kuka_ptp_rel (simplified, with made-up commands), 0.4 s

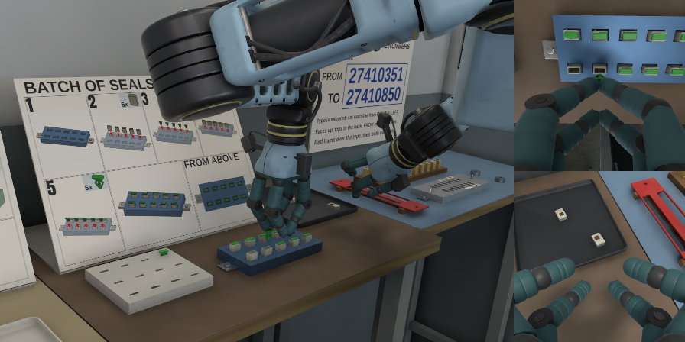R joints 22 64 -84 140 -16 -102 -152, 324 -286 88, 61 -46 -64, -60 -80 0, 37, tips 19 -26 111, 19 27 111, -19 17 131, -19 -17 131. L joints 66 16 -93 101 -115 84 -20, 365 -14 75, 0 0 -100, -28 -96 0, 0, tips 18 7 131, 19 -8 132, -19 -6 130, -19 6 131. Torso joints 783. Base. Camera 2 727 394, 46 -84 -27, -86 -50 8

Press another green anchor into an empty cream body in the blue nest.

R: GRIP(36.5)
L: PTP_REL {A1 -0.92, A2 -0.43, A3 -0.87, A4 -1.37, A5 -0.98, A6 -1.27, A7 -0.37}
